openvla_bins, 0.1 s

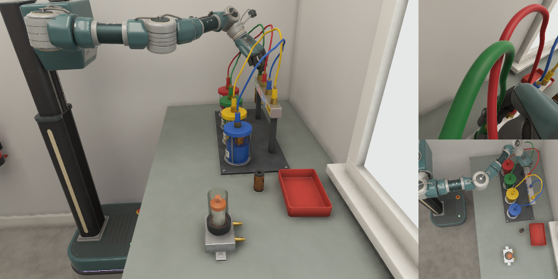R 202 -287 1126, 34 70 63, 51 42 -75, 8, tips 15 36 124, 24 58 125, 6 59 126, -10 41 57, -22 41 52. Base. Camera 1356, -5 -87 -49

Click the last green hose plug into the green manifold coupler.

127 130 129 128 128 128 0 128 128 128 128 128 128 128 128 128 128 128 128 128 128 128 128 128 128
